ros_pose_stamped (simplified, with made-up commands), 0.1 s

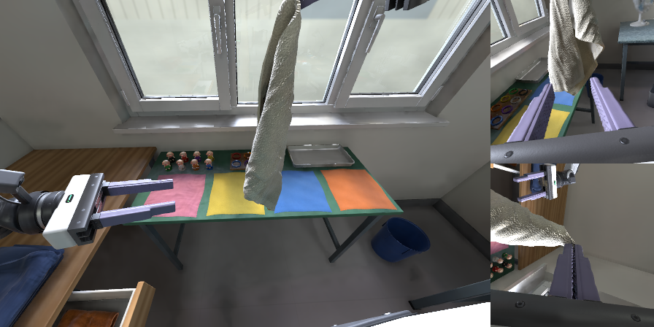R 432 -151 1391, 16 91 -38, 6 37 93, 2. L 402 102 1078, 17 -96 -24, -98 -18 1, 56. Base. Head -12 42. Camera 151 -17 1369, 73 -15 -67, -21 -98 0
right_pose: {position: {x: 0.4320, y: -0.1510, z: 1.3909}, orientation: {x: 0.071, y: 0.826, z: 0.556, w: 0.051}}
right_gripper: {position: 0.0023}
left_pose: {position: {x: 0.4016, y: 0.1022, z: 1.0783}, orientation: {x: 0.605, y: -0.504, z: 0.471, w: 0.397}}
left_gripper: {position: 0.0556}
base: {forward: 0.0000, left: 0.0000, turn_left: 0.000}
head: {pan: -0.208, tilt: 0.732}

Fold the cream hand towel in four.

right_pose: {position: {x: 0.4334, y: -0.1511, z: 1.3904}, orientation: {x: 0.072, y: 0.826, z: 0.556, w: 0.050}}
right_gripper: {position: 0.0005}
left_pose: {position: {x: 0.4025, y: 0.1022, z: 1.0778}, orientation: {x: 0.606, y: -0.504, z: 0.470, w: 0.397}}
left_gripper: {position: 0.0562}
base: {forward: -0.0398, left: 0.0000, turn_left: 0.000}
head: {pan: -0.206, tilt: 0.731}
